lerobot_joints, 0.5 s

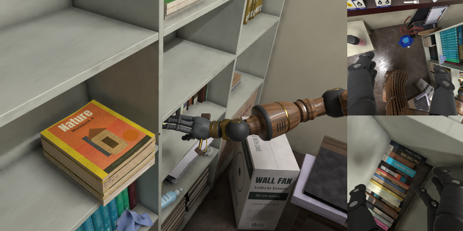R joints -12 57 95 -19 -37 53, 581 -655 161, 81 -52 -29, 48 29 83, 126, tips 0 -94 133, 23 68 146, 0 68 146, -23 24 150. L joints 29 108 127 -67 80 -27, 419 376 491, 39 -12 -91, 40 -87 29, 126, tips 0 76 145, 23 -74 147, 0 -74 147, -23 -74 147. Torso joints 622. Camera 765 152 861, -17 -77 -61, -98 20 3
{"right_j1.pos": -12.5, "right_j2.pos": 56.6, "right_j3.pos": 95.5, "right_j4.pos": -18.7, "right_j5.pos": -37.0, "right_j6.pos": 53.0, "right_grip.pos": 100, "right_thumb_x.pos": 0.0, "right_thumb_y.pos": -94.1, "right_thumb_z.pos": 133.0, "right_index_x.pos": 23.0, "right_index_y.pos": 67.9, "right_index_z.pos": 146.3, "right_middle_x.pos": 0.0, "right_middle_y.pos": 67.9, "right_middle_z.pos": 146.3, "right_ring_x.pos": -23.0, "right_ring_y.pos": 24.2, "right_ring_z.pos": 150.4, "left_j1.pos": 28.7, "left_j2.pos": 107.6, "left_j3.pos": 127.3, "left_j4.pos": -66.9, "left_j5.pos": 79.7, "left_j6.pos": -26.8, "left_grip.pos": 100, "left_thumb_x.pos": 0.0, "left_thumb_y.pos": 75.7, "left_thumb_z.pos": 144.9, "left_index_x.pos": 23.0, "left_index_y.pos": -74.1, "left_index_z.pos": 146.5, "left_middle_x.pos": 0.0, "left_middle_y.pos": -74.1, "left_middle_z.pos": 146.5, "left_ring_x.pos": -23.0, "left_ring_y.pos": -74.1, "left_ring_z.pos": 146.5, "t1.pos": 621.8}

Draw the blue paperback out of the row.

{"right_j1.pos": -4.9, "right_j2.pos": 52.9, "right_j3.pos": 88.8, "right_j4.pos": -15.1, "right_j5.pos": -32.7, "right_j6.pos": 44.7, "right_grip.pos": 100, "right_thumb_x.pos": 0.0, "right_thumb_y.pos": -94.2, "right_thumb_z.pos": 132.7, "right_index_x.pos": 23.0, "right_index_y.pos": 67.6, "right_index_z.pos": 146.4, "right_middle_x.pos": 0.0, "right_middle_y.pos": 67.6, "right_middle_z.pos": 146.4, "right_ring_x.pos": -23.0, "right_ring_y.pos": 18.2, "right_ring_z.pos": 146.3, "left_j1.pos": 29.9, "left_j2.pos": 105.9, "left_j3.pos": 127.6, "left_j4.pos": -67.7, "left_j5.pos": 81.4, "left_j6.pos": -26.1, "left_grip.pos": 100, "left_thumb_x.pos": 0.0, "left_thumb_y.pos": 75.8, "left_thumb_z.pos": 144.8, "left_index_x.pos": 23.0, "left_index_y.pos": -74.1, "left_index_z.pos": 146.5, "left_middle_x.pos": 0.0, "left_middle_y.pos": -74.1, "left_middle_z.pos": 146.5, "left_ring_x.pos": -23.0, "left_ring_y.pos": -74.1, "left_ring_z.pos": 146.5, "t1.pos": 621.7}
